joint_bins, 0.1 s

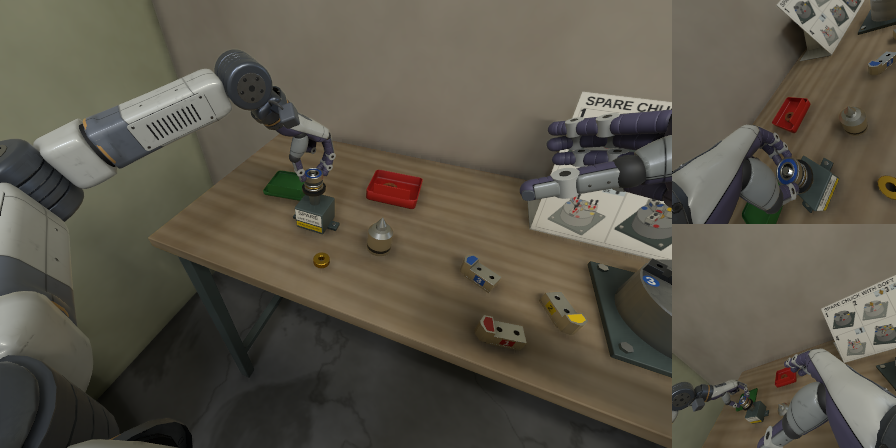R joints 75 42 -33 141 -118 84 -58, 421 -43 1183, 21 88 -42, 97 -22 1, 96, tips 15 -12 123, 21 106 124, 4 106 125, -13 107 122, -28 104 102. L joints 87 64 -74 99 87 -67 6, 588 299 981, 0 0 -100, -88 48 0, 32, tips 15 -23 124, 24 -70 125, 4 -69 125, -10 -43 56, -22 -42 51. Torso joints 601. Camera 126 35 1319, 67 31 -68, 42 -91 0

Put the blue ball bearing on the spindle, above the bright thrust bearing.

128 128 128 128 128 128 128 255 128 128 128 128 128 128 128 128 128 128 128 128 128 128 128 128 128 128 128 128 128 128 46 128 128 128 128 128 128 128 128 128 128 128 128 128 128 128 128
